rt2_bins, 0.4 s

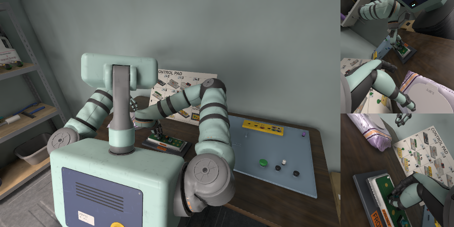R 476 77 803, 6 -14 -99, 98 18 3, 9, tips 12 27 104, 17 47 104, 4 49 106. L 583 307 879, 0 -1 -100, 13 99 -1, 81, tips 13 10 103, 18 -89 104, 3 -90 105. Base. Camera -127 -263 1342, 78 34 -52, 35 -93 -9

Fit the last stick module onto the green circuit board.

0 126 130 125 129 128 128 255 128 128 128 128 128 128 128 128 128 128 128 128 128 128 128 0 128 128 128 128 128 128 128 128 128 128 128 128
